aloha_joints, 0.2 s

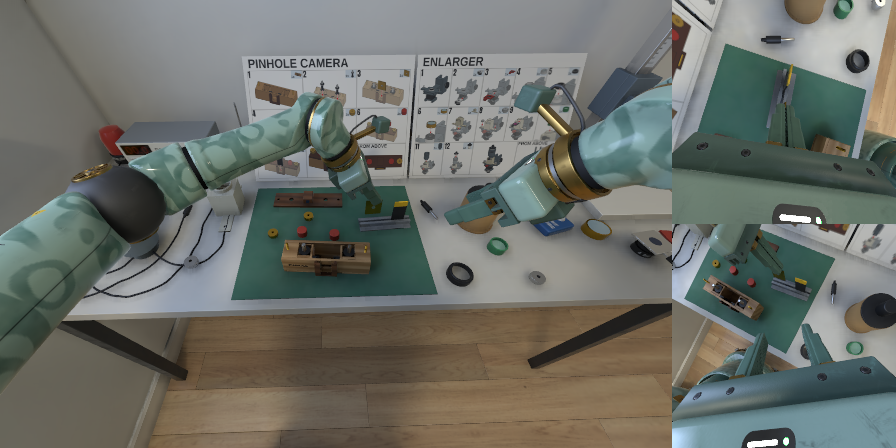R joints 84 61 -56 133 -130 95 -2, 485 -181 196, 41 37 -84, 67 -74 1, 49. L joints 91 10 -78 67 -112 77 -51, 615 -65 88, 7 -53 -84, -99 -14 1, 1. Torso joints 207. Base. Head 2 49. Camera 204 3 473, 65 2 -76, 4 -100 0
[1.586, 0.173, -1.358, 1.174, -1.950, 1.337, -0.895, 0.01, 1.470, 1.059, -0.971, 2.317, -2.263, 1.651, -0.039, 0.44, 0.207, 0.000, 0.000, 0.000, 0.036, 0.856]

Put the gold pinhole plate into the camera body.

[1.635, 0.204, -1.350, 1.236, -1.940, 1.382, -0.865, 0.00, 1.470, 1.058, -0.972, 2.317, -2.264, 1.652, -0.038, 0.44, 0.207, 0.000, 0.000, 0.000, 0.036, 0.856]
